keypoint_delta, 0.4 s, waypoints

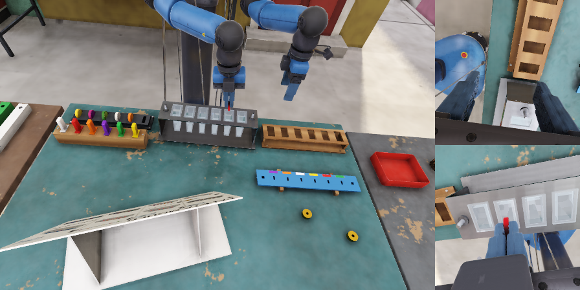R 81 528 602, 11 99 0, -99 11 6, 6. L 277 497 651, 0 100 0, -6 0 -100, 72. Base. Camera 692, 6 78 62, 100 -8 0

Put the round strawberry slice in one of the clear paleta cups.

R504499499505499499496501500 L499500500 B500500500
